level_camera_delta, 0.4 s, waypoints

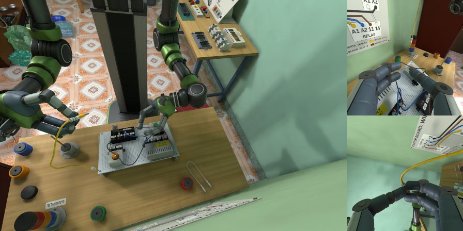R -175 338 178, 100 -1 -9, -2 96 -29, 0, tips 0 -6 130, 12 9 132, -12 5 130. L -34 553 261, -60 35 -72, -77 0 64, 16, tips 0 17 146, 12 -16 146, -12 -16 147. Base. Camera 801, 12 86 51, 99 -13 0

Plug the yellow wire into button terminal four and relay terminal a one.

R545495511481481509500t500503499i500496498m500500499 L500500500500500500501t500500500i500500500m500500500 B500500500
